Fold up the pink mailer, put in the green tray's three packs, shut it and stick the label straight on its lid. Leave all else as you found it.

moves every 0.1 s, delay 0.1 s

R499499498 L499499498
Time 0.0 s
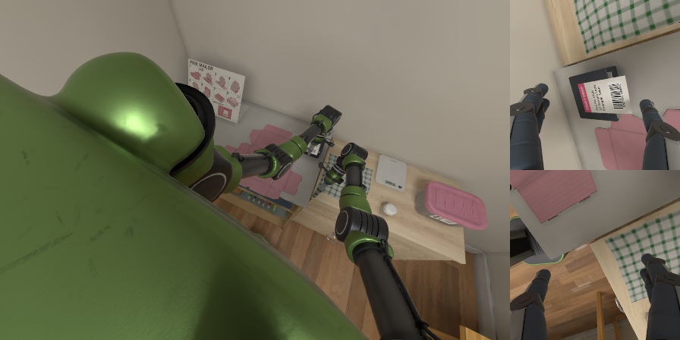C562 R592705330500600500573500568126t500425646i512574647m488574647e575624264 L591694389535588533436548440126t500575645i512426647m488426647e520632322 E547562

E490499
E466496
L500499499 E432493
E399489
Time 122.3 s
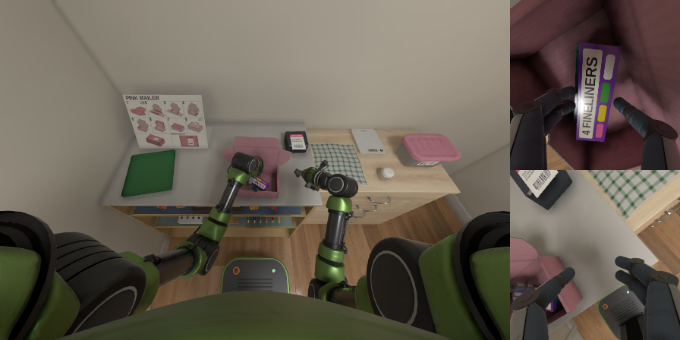C557 R561673343502591541582522447058t500462645i512537646m488537647e556658232 L503691355500600500559500581054t500536645i512465646m488465646e458655264 E500557

L499457488500503500500i500499500
L499455485500505500500
L499467487500505500500
L499482492
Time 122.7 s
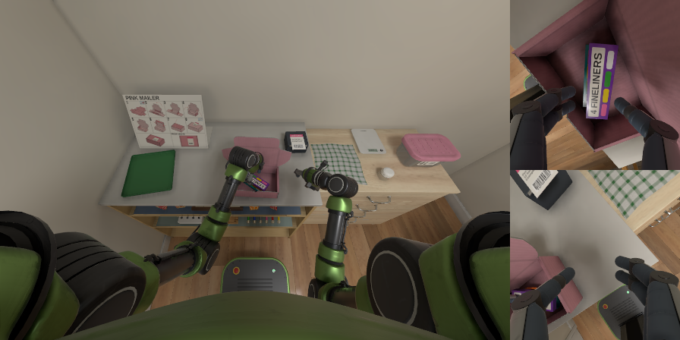C557 R561673343502591541582522447058t500462645i512537646m488537647e556658232 L503678351500600500562500579055t500537645i512464646m488465646e459655264 E500557

hold
L500498499
hold
hold
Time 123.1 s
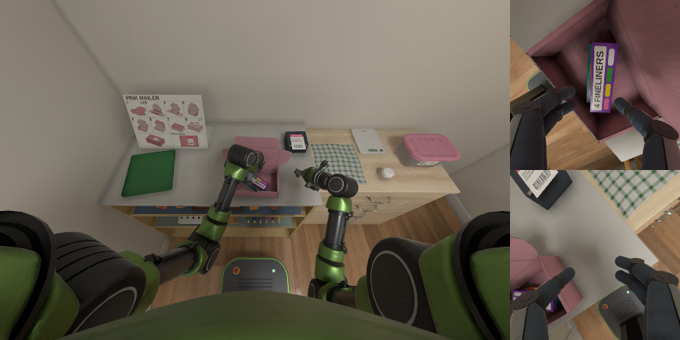C557 R561673343502591541582522447058t500462645i512537646m488537647e557658232 L503676350500600500563500577055t500537645i512464646m488465646e459655265 E500557

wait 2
R500495499 L499495499
R500489499e500492502 L499489499e501491501
R500480499e500483502 L500480499e501482501
R499472499e500475502 L500472499e501475502
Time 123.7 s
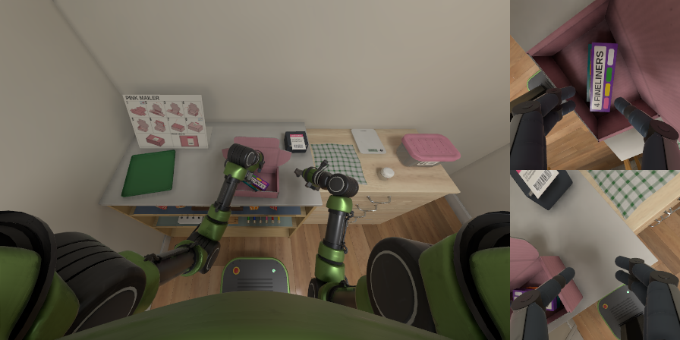C557 R561672343502591541582522447058t500462645i512537646m488537647e557658233 L503675350500600500563500577055t500537645i512464646m488465646e459654265 E500557

R499467499e501473503 L500467499e501472503
R499469499e501473503 L499469499e501472502
R500470499e501473502 L499470499e500473501
R500473499e500473501 L499473499e500473500
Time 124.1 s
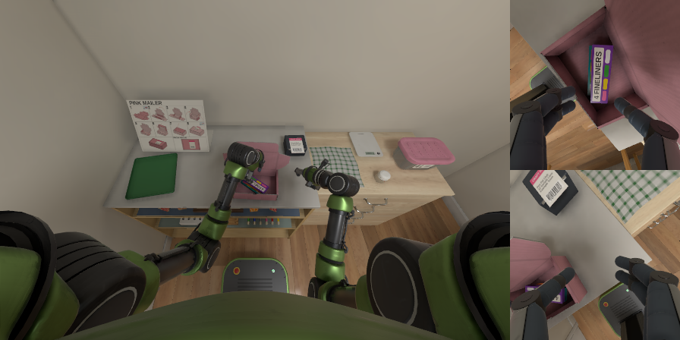C557 R561670343502591541582522447058t500462645i512537646m488537647e557658233 L503673351500600500563500577055t500537645i512464646m488465646e459654266 E500557

R500472499e500473501 L500473499e500473500
R499473499e500473501 L500473499e500473500
R499474499e500473500 L500474499e500473500
R499473499e500473500 L499473499e500473500
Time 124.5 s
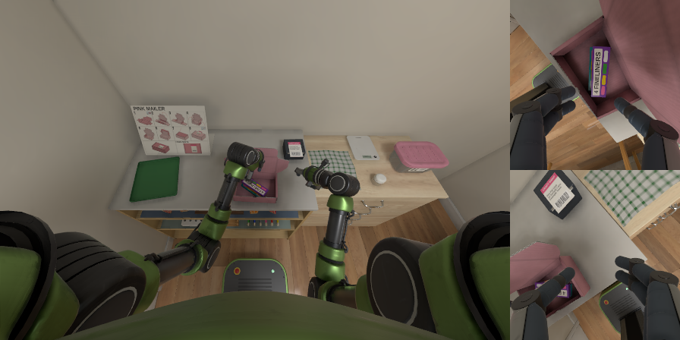C557 R561670343502591541582522447058t500462645i512537646m488537647e557658233 L503673350500600500563500577055t500537645i512464646m488465646e459654266 E500557

R499475498e500473499 L499475499e500473499
R499480498e500475498 L499481499e499476498
Re500483498 L499489498e499484498
R500496499
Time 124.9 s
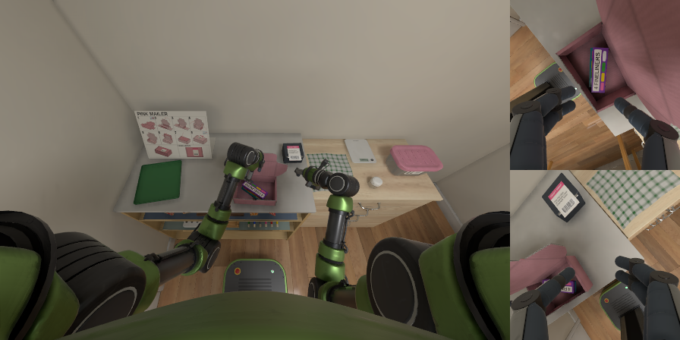C557 R561671343502591541582522447058t500462645i512537646m488537647e557658233 L503674351500600500563500577055t500537645i512464646m488465646e459654265 E500557

hold
hold
hold
hold
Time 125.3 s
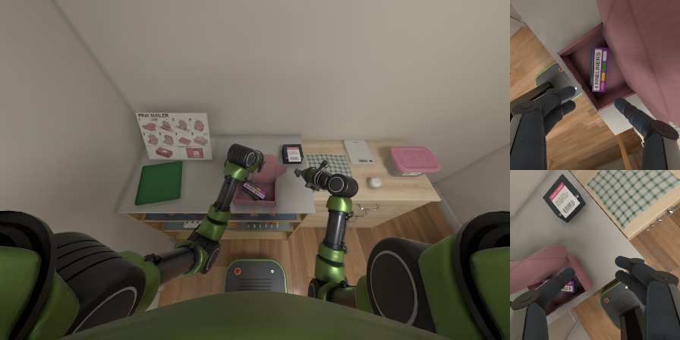C557 R561673343502591541582522447058t500462645i512537646m488537647e557658232 L503675350500600500563500577055t500537645i512464646m488465646e459654265 E500557

L500499499
R494490501501501505500 L490492500501502497500t500501500i500499500m500498500
R484474505501504513500 L471481501503505491500
R475460510502507521500 L452471503505507485500
R469453512502508526500 L442466503507507481500
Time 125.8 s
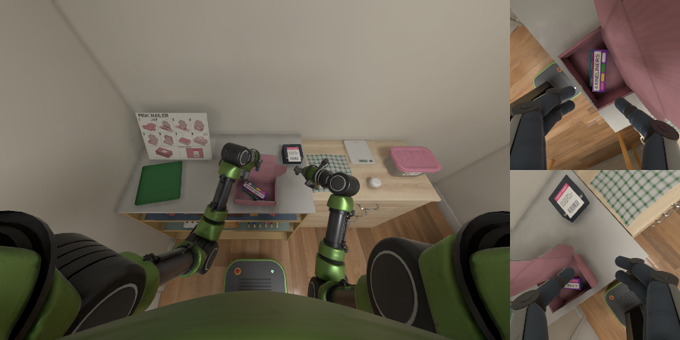C557 R558668344496591541578529445058t500462645i512537646m488537647e556658233 L498672351505600501566495575057t500537645i512464646m488463646e457655264 E500557

R466459518502508529500 L439464503510505479500
R465473526501508530500 L440464503512503479500
R468494534500508531500 L442468507514501479500
R473516538499508531500 L445475515517499479500
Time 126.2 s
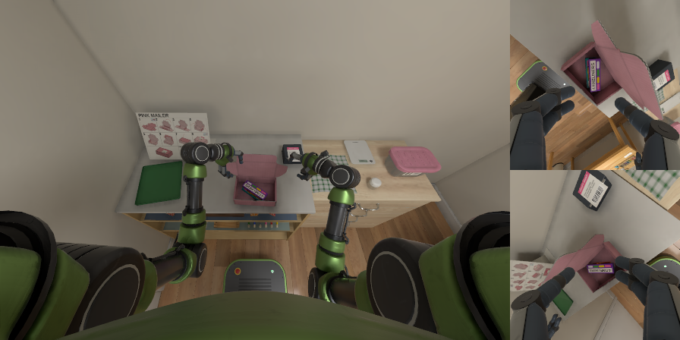C557 R547656351470585544559553439058t500462645i512537646m488537647e559658240 L479660353530595512566471570057t500538645i512463646m488463646e450656260 E500557

R482524533499506526500 L461492525519496478500
R491519520499504516500 L485513534521493479500
L503524531517492483500
L507520519511494490500
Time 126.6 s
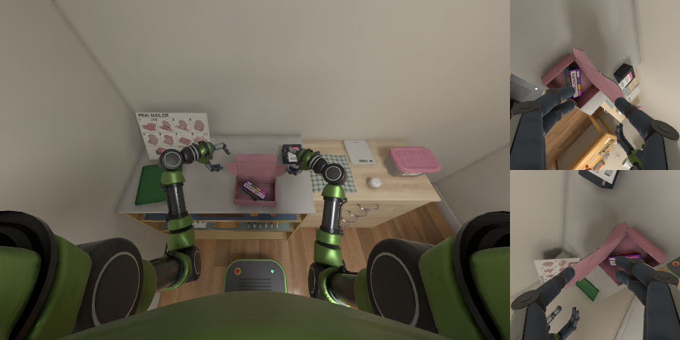C557 R541662361452575545539565434058t500462645i512537646m488537647e559658243 L468658362551580533552441562057t500538645i512463646m488463646e446657255 E500557

hold
hold
hold
hold
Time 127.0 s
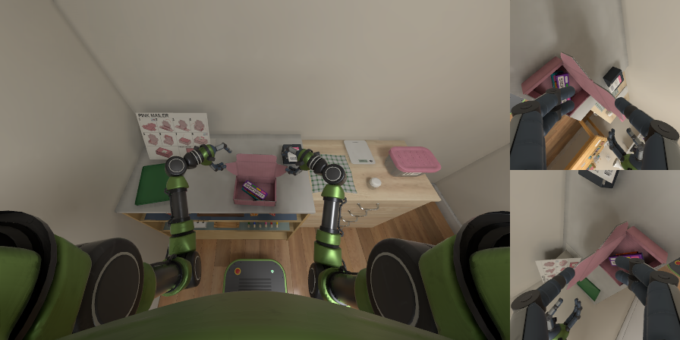C557 R540662361451574546538565434058t500462645i512537646m488537647e559658243 L469662366554574540546434560057t500538645i512463646m488463646e446658252 E500557

hold
hold
R499499499
L501499498
hold
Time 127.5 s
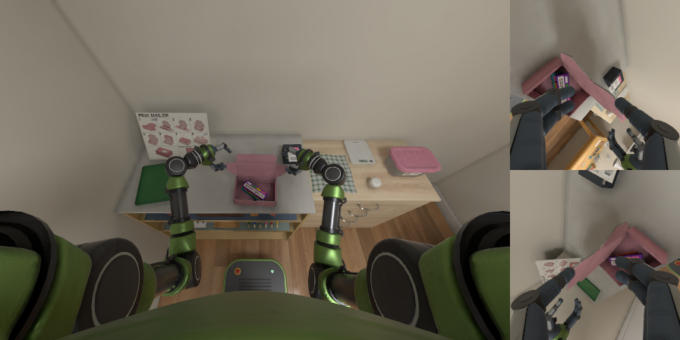C557 R540662361451575546538565434058t500462645i512537646m488537647e559658243 L469662366554574540546434560057t500538645i512463646m488463646e446658251 E500557

R499499499
hold
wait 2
R493510505501500500500 L508511505
R485522512 L517523511
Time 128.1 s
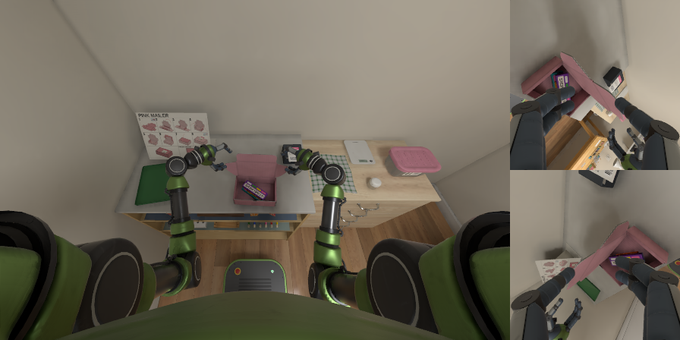C557 R540662361451575546538565434058t500462645i512537646m488537647e559658243 L469662366554574540546434560057t500538645i512463646m488463646e446658251 E500557

R479532518 L523532516
R478533520500498501500 L524533517500501499500
R483526516501493502500 L519525513501506498500
R488517510502487504500 L513516508501512496500
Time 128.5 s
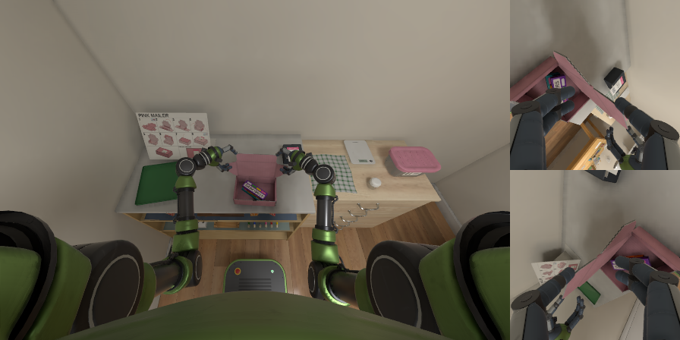C557 R534670367451574546538566435058t500462645i512537646m488537647e559658246 L476671370554574540546434560057t500538645i512463646m488463646e447657253 E500557

R493506505503482505500 L507506504502518494500
R496501502504479506500 L504500502503521494500
R498498500505478506500 L502497500505522494500
R498498497507479506500 L502497497507521494500
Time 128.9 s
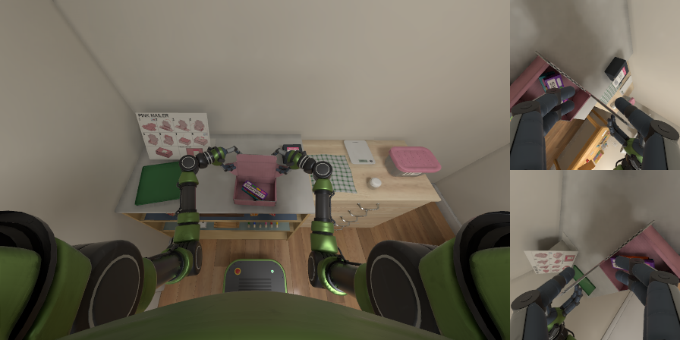C557 R531675370440570538546569444058t500462645i512537646m488537647e560657253 L480675373564570531552431550057t500538645i512463646m488463646e446656261 E500557

R499499493512483504500 L500499492511517494500
R500501488516487503500 L499502488516513495500
R500504485520490502500 L498504485519510496500
R501506485521490502500 L498506485521509496500
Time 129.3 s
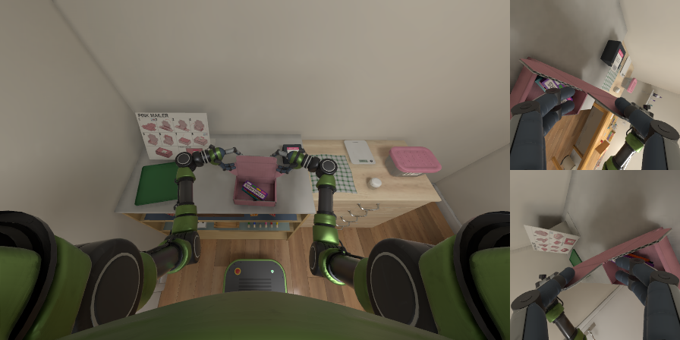C557 R530675367429563532552577463058t500462646i512537646m488537647e562656258 L480675370574563524556423530058t500538645i512463646m488463646e444654266 E500557

R501509488520489502500 L498509488519511496500
R502510492517486501500t500501500 L498511492517514497500
R501511495514484497500t500502500 L499511495514516502500t500499501
R500510497511483492500i500500501 L500510497512517507500
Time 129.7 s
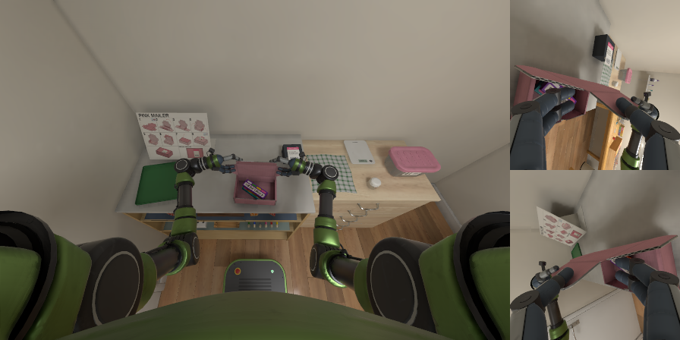C557 R530677364424554536553584489060t500460646i512537646m488537647e563657259 L480677367580554527554416505059t500540645i512463646m488463646e443655267 E500557

R499510497508484487500i500498501m500498500 L501509497509516512500t500498500m500501500
R497508497506485483500t500507499i500496500m500495499 L503508497507515516500t500495499i500502500m500503500
R495507496504487480500t500509499i500495499m500494499 L504507496505513519500t500491499i500505500m500506500
R494506497502490478500t500508499i500497499m500497499 L505506497505510521500
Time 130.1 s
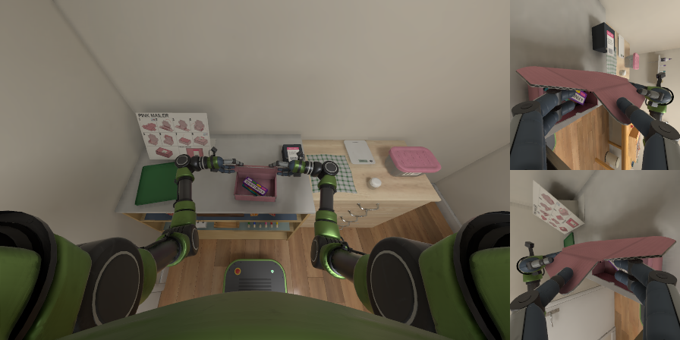C557 R530680363424559528563577508058t500460645i512535647m488535647e564655264 L479680365578559520562423485059t500540646i512464646m488464646e442652273 E500557

R494506498502494477500t500505500i500497500m500500501 L506506497504506523500i500504500m500503500
R494506499502498476500t500502500i500499500m500502500 L507505498505502523500t500497500i500502500m500499500
R493505499503501476500t500500501m500503500 L508505498506498523500t500499500m500498500
R493504499504504478500i500499500 L507504499507496522500t500501500i500502500m500497500
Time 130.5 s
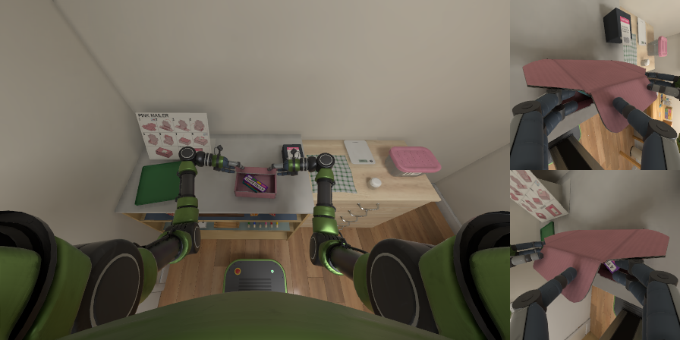C557 R529682362438575524579560516053t500465645i512537647m488533646e563655266 L481682364564575517577441476052t500534645i512463647m488468646e444652274 E500557

R495502499504504484500t500499500 L505502499505497516500t500502500
L503500499503498509500i500502499m500498500
R499500500t500499500m500501500 L501500499
Li500502499
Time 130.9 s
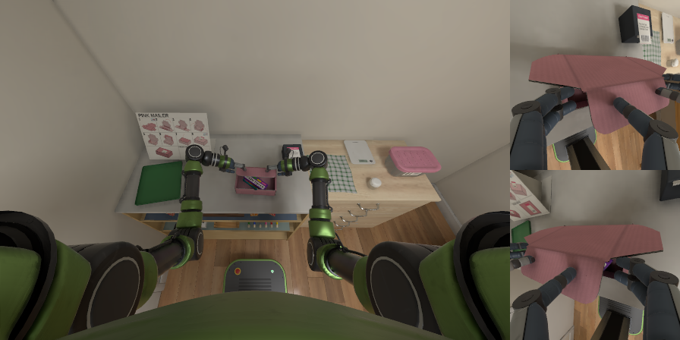C557 R527684362455585529589543514055t500464645i512538647m488535646e561656263 L482684365548585523587458476055t500536645i512462647m488465646e446654270 E500557

Ri500498499 Lt500501501
Rt500499500 Li500501500m500499500
R501499500500501502500 L500499500500499498500
R502498501500504508500i500498500 L499498501499496492500t500501500
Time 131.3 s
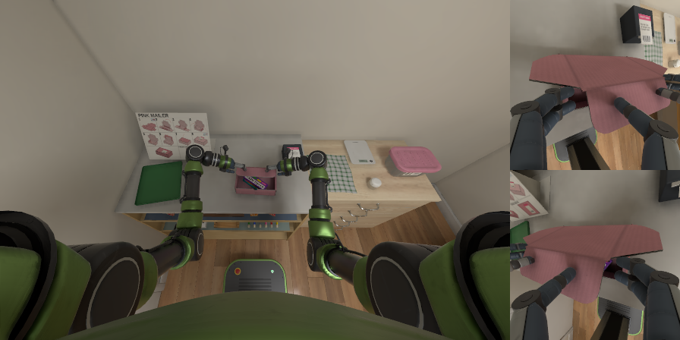C557 R527684362456585529590542514056t500464645i512538647m488536646e561656262 L482684364547585523588458476056t500536645i512462647m488465646e446654270 E500557

R503497502499507513500 L499497503498493486500
R503497503499509516500 L498497504497491483500
R504496505498510517500m500501501 L498496506496491483500
R504495508497510518500 L498495509495491483500
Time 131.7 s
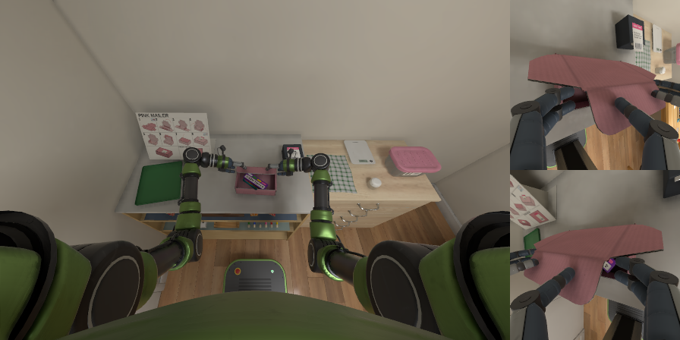C557 R528683363447579531584553508057t500462645i512537647m488536646e561656261 L482683366556579525583446483057t500538645i512463647m488464646e445654269 E500557

R505493511496510518500 L498493512494491483500
R505492513495510517500t500500501 L498492514493490484500m500499500
R504491515494510515500 L498490516492490485500
R503491517492510513500 L498490517491490488500
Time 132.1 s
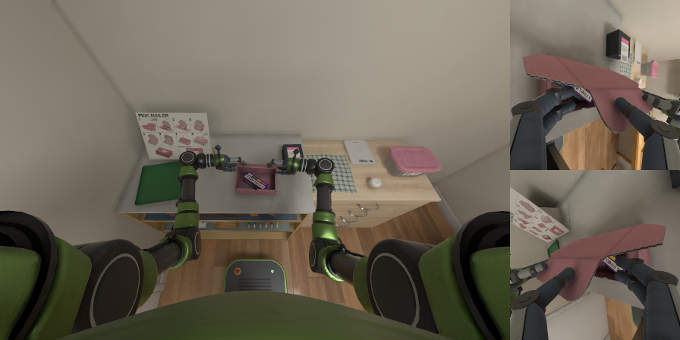C557 R529681366436568535572570496058t500462645i512537647m488537647e562656261 L482681370568568526572430496057t500538645i512463647m488464646e444653270 E500557

R503490518491510511500 L499490518490490491500
R503490519491510509500 L500491519490490493500
R502492516492509506500 L501492516491492495500
L501495509495495497500
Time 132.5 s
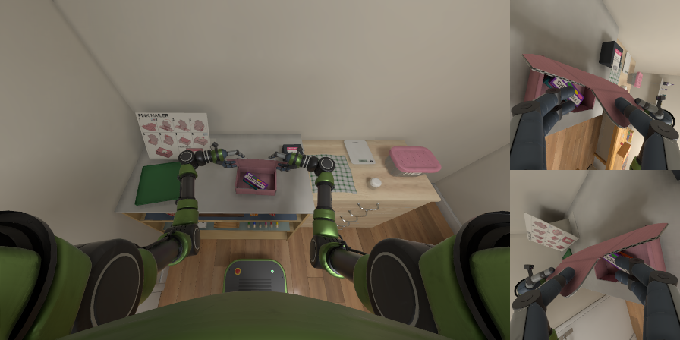C557 R530678373431563536560578481058t500462646i512537647m488537647e563655264 L481678376573563527562422512057t500538645i512463647m488464646e443652273 E500557

R500497503
hold
hold
hold
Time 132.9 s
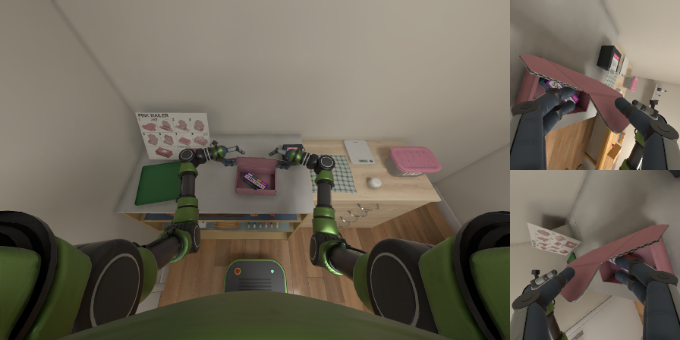C557 R530677375431562536557578474058t500462646i512537647m488537647e563655265 L482677378574562527559422518057t500538645i512463647m488464646e443652274 E500557

L485488491500500501500
L473481482502502504500
L474490469506509514500
L487509459510517525500t500496500i500504500m500504500
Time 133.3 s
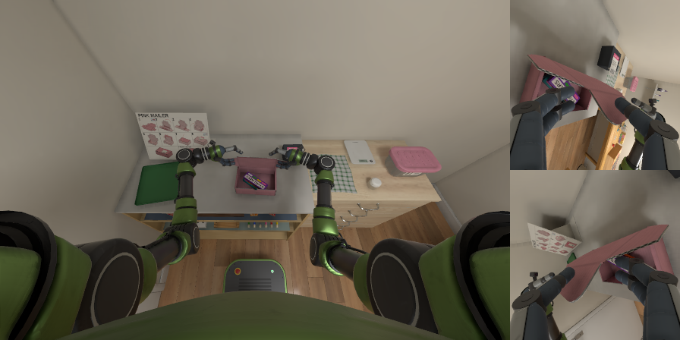C557 R530677375431562536557578474058t500462646i512537647m488537647e563655265 L478674376573563528560422518057t500538645i512463647m488464646e442652272 E500557

L501526454514524532500t500488500i500512500m500512500
L508535453516527534500t500500501i500512500
L513538455517530534500t500503500i500512500m500512500
L517539457517531533500t500493499i500503499m500503500
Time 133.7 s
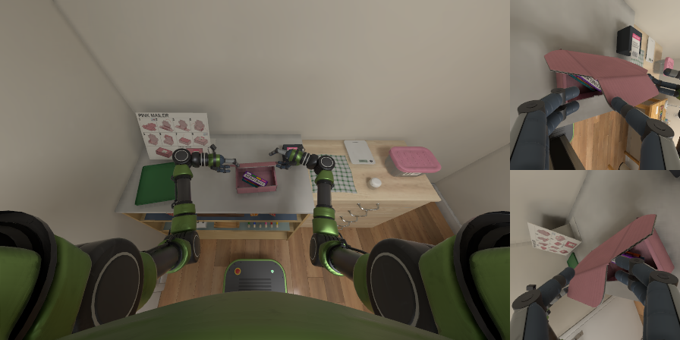C557 R530677375431562536557578474058t500462646i512537647m488537647e563655265 L475680363556580523583445491043t500532646i512472647m488472646e444655266 E500557

L525538462516533531500t500482496i500507498m500506498
L533536467516534529500t500474493i500512496m500511496
L542531476516535528500t500476492i500515495m500515495
L549527484516536527500t500483494i500513496m500513496
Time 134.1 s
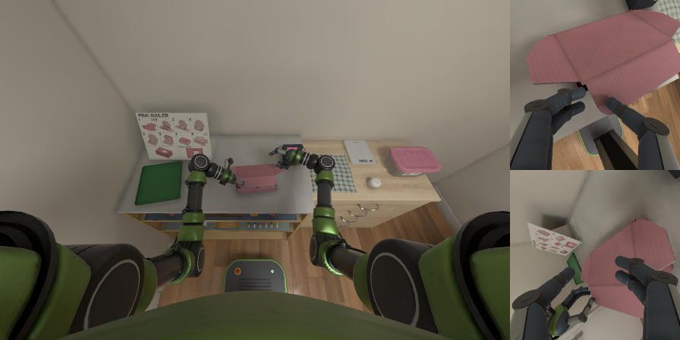C557 R530677375431562536557578474058t500462646i512537647m488537647e563655265 L482693350532591524586483451021t500519643i512481645m488481644e448656259 E500557

L554521493515537526500t500496500i500506499m500506499
L557517499515538526500t500505505i500498503m500501502
L559515503514538525500t500514507i500490504m500493503
L560514504513539525500t500514506
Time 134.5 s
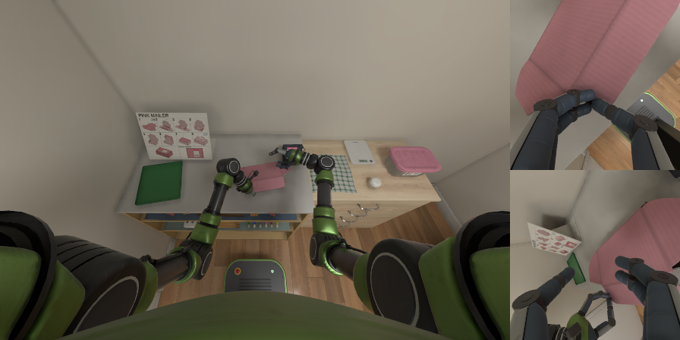C557 R530677376431562536557578474058t500462646i512537647m488537647e563655266 L499702346515594532557518420000t500505638i512491643m488489644e455656261 E500557

L560514504512539525500
L557513503511537523500t500506502i500497501
L540509501508527516500i500498501m500498501
L521505500t500506502i500497501m500497501
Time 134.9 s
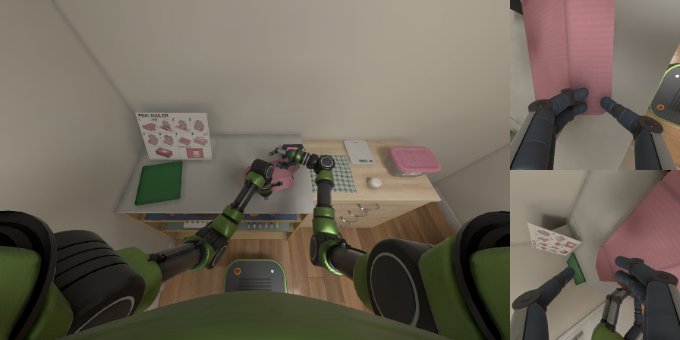C557 R530677375431562536557578474058t500462646i512537647m488537647e563655265 L518707348504591541509541409017t500517644i512482645m488482646e467652269 E500557

Lt500507502
Lt500507502
hold
hold
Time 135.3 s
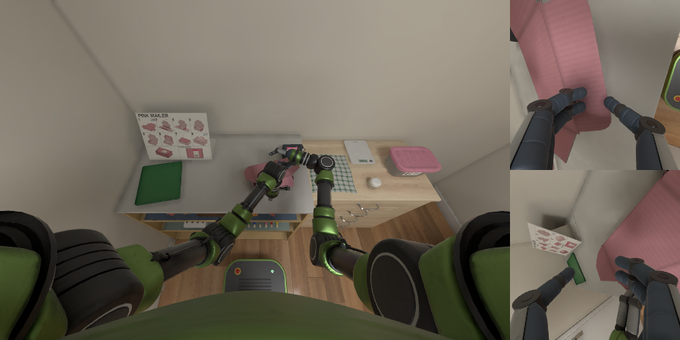C557 R530677375431562536557578474058t500462646i512537647m488537647e563655265 L524708348503590544494544410025t500522645i512480646m488480646e471650271 E500557

R500497499 L499497499i500499500
R500491499e500491502 L499491499t500500501e501491501
R499482499e500482502 L499482499t500499500e501482501
R499475499e500474502 L499476500t500498500e501474502
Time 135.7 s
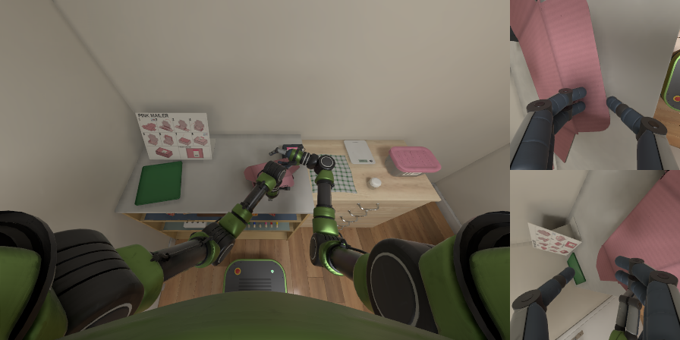C557 R530676375431562536557578474058t500462646i512537647m488537647e563655265 L524707348503590544494544410029t500525646i512479646m488479646e471650271 E500557

R499475499e500474502 L499475499t500498499e501473502
R499481498e500480502 L499481499t500498499e501479502
R499489499
hold
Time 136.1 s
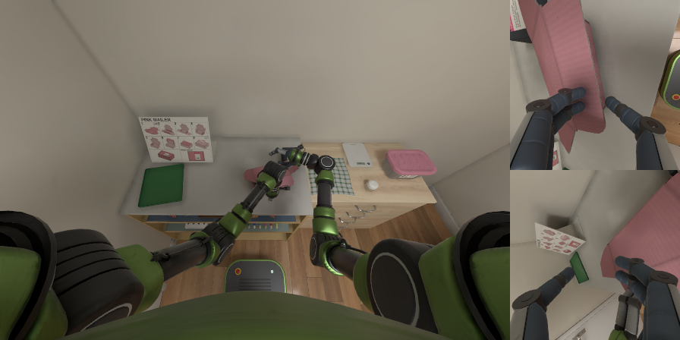C557 R530677375431562536557578474058t500462646i512537647m488537647e563655265 L524708348503590544494544410028t500523646i512478646m488479647e471650271 E500557

Li500501500
hold
hold
hold
R520492493504501501500 L500491500502496500500
